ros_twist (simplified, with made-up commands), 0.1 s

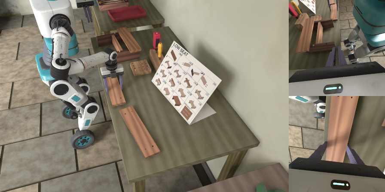R 240 -438 19, 0 0 -100, 99 -16 0, 80. L 303 203 178, -6 -72 -69, -100 8 0, 10. Base. Camera -66 -1476 998, 32 64 -70, 90 -44 0

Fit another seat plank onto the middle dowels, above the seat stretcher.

right_twist: {linear: {x: 0.045, y: 0.090, z: 0.132}, angular: {x: 0.41, y: -0.11, z: 0.00}}
right_gripper: {position: 0.066}
left_twist: {linear: {x: 0.107, y: -0.044, z: 0.099}, angular: {x: -0.55, y: 0.01, z: 0.00}}
left_gripper: {position: 0.050}
cmd_vel: {linear: {x: 0.000, y: 0.000}, angular: {z: 0.00}}
